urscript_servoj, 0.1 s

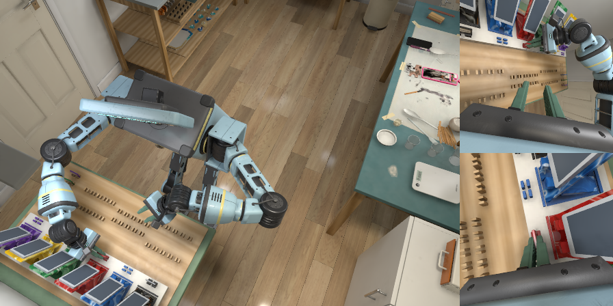R joints 122 17 -104 66 118 -63 -49, 618 -31 60, -1 42 -91, 100 1 -1, 4. L joints 134 59 -85 130 100 -54 65, 442 110 248, 33 -64 -69, -29 -77 57, 30. Torso joints 396. Base. Camera 689 594 1417, -46 -24 -86, -44 90 -1
servoj([2.1336, 0.2950, -1.8170, 1.1441, 2.0650, -1.1036, -0.8561]) # right
rq_move(246) # right
servoj([2.3361, 1.0308, -1.4838, 2.2629, 1.7398, -0.9358, 1.1262]) # left
rq_move(184) # left
set_torso([0.396])
set_base([0.000, 0.000, 0.0000])

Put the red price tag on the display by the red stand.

servoj([2.1353, 0.2943, -1.8206, 1.1454, 2.0648, -1.1033, -0.8544]) # right
rq_move(255) # right
set_base([0.000, 0.000, -0.0001])
